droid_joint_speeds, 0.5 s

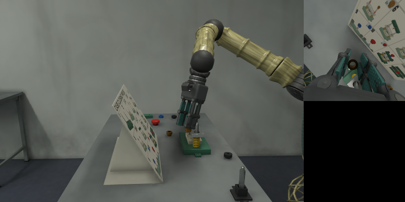R joints 129 34 59 115 103 59 48, 698 -43 159, 28 13 -95, 43 -90 0, 29. Torso joints 456. Camera 946 785 439, -14 -96 -22, -99 15 -2

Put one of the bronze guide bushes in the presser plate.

[0.31, 0.26, -0.03, 0.28, 0.08, 0.22, 0.41, 0.90, -0.001]
